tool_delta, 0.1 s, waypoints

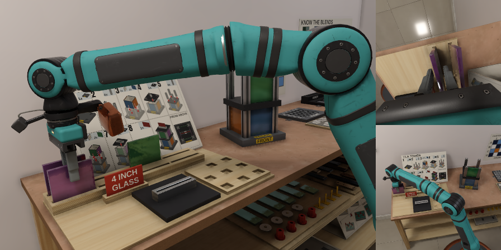R -286 284 649, 0 100 0, -61 0 79, 26. Base. Camera 371, -1 27 96, 100 5 0

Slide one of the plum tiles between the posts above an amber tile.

R500500500500500501474 B500499500
